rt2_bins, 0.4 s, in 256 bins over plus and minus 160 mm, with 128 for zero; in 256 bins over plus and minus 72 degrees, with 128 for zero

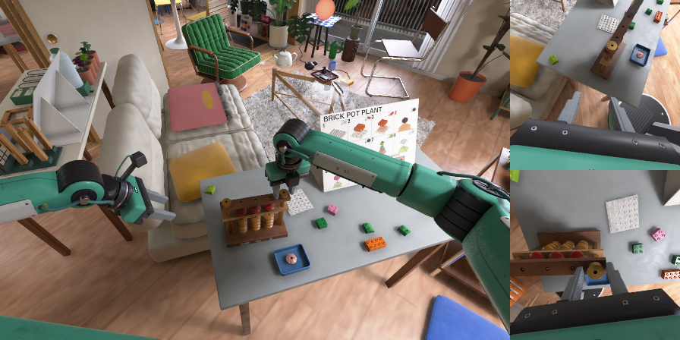R 596 -19 961, 0 0 -100, 45 -89 -1, 39. L 469 283 1011, 35 -45 -82, -79 -62 0, 49. Base. Head 7 47. Camera 134 12 1550, 67 8 -73, 12 -99 0

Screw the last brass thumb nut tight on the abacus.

0 128 128 128 129 127 210 164 128 128 128 128 128 128 141 128 128 128 128 128
